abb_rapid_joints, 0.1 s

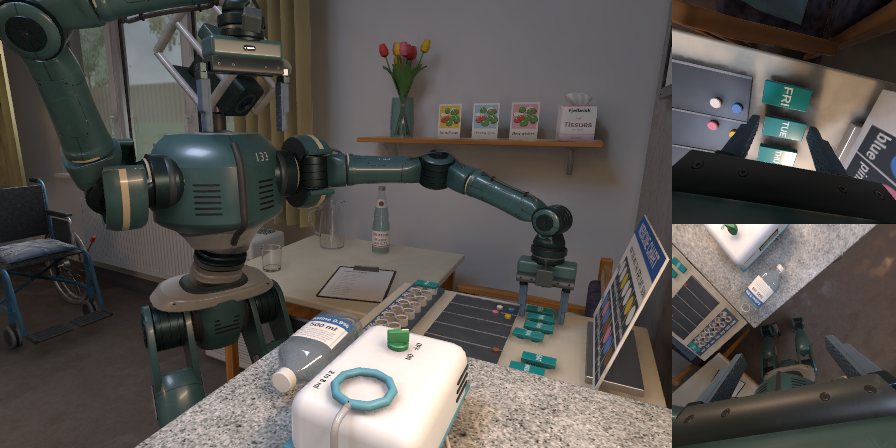R joints 152 20 -110 87 -33 99 -119, 347 -63 1284, 0 0 -100, 0 -100 0, 110. L joints 94 58 -116 56 105 -73 -70, 513 530 879, 0 0 -100, 90 43 0, 66. Torso joints 391. Base. Camera 999 -333 1287, -81 54 -23, 56 83 0
T_ROB_R: MoveAbsJ [152.2,19.6,-110.3,86.8,-33.2,99.3,-118.9], vmax, fine, tool0;
T_ROB_R: g_MoveTo 110.0;
T_ROB_L: MoveAbsJ [94.2,58.5,-116.1,55.9,104.9,-72.8,-69.8], vmax, fine, tool0;
T_ROB_L: g_MoveTo 66.0;
Set_torso [391.2];
Set_base [0.0,0.0,0.0];

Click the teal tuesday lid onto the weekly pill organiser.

T_ROB_L: g_MoveTo 44.0;
Set_base [0.1,0.0,0.0];
